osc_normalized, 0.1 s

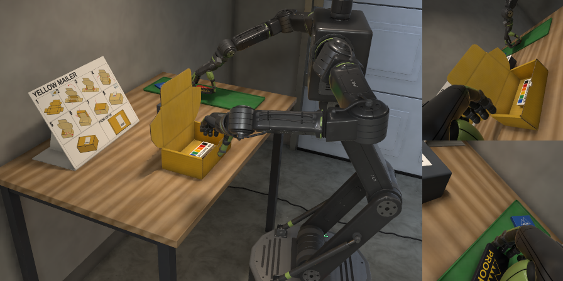R 543 -379 854, -1 0 -100, 100 -5 -1, 84, tips 15 -2 125, 21 97 126, 4 98 125, -12 96 121, -27 92 108. L 354 380 1008, 29 -24 -93, -39 86 -34, 60, tips 15 -9 125, 21 -84 125, 4 -84 125, -13 -85 122, -27 -87 109. Base. Camera 172 1537 1655, 15 -86 -48, -98 -18 1

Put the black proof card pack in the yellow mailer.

[-0.050, 0.106, 0.041, -0.005, 0.000, 0.062, -0.45, 0.000, 0.000, 0.000, 0.000, 0.000, 0.000, 0.000, 0.000, 0.000, 0.000, 0.000, 0.000, 0.000, 0.000, 0.000, -0.002, 0.001, 0.000, 0.000, 0.000, 0.000, -0.25, 0.000, 0.000, 0.000, 0.000, 0.000, 0.000, 0.000, 0.000, 0.000, 0.000, 0.000, 0.000, 0.000, 0.000, 0.000, 0.000, 0.000, 0.000]
